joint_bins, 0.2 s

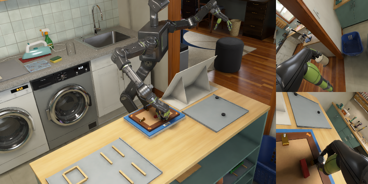R joints 66 112 -98 86 141 -36 -65, 259 -637 62, 0 0 -100, 99 14 0, 11, tips 15 29 124, 15 66 126, 7 44 63, -10 42 57, -22 42 51. L joints 75 56 -36 101 66 -101 29, 508 338 331, 0 0 -100, -100 0 0, 96, tips 15 12 123, 21 -106 124, 4 -106 125, -13 -107 122, -28 -104 102. Torso joints 463. Base. Camera 629 -1969 1061, -32 80 -50, 94 34 -6

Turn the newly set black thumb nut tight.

151 107 118 86 136 60 55 35 128 127 128 128 128 128 128 128 128 128 128 128 128 128 128 128 128 128 128 128 128 128 255 128 128 128 128 128 128 128 128 128 128 128 128 128 128 128 128 128 128 128
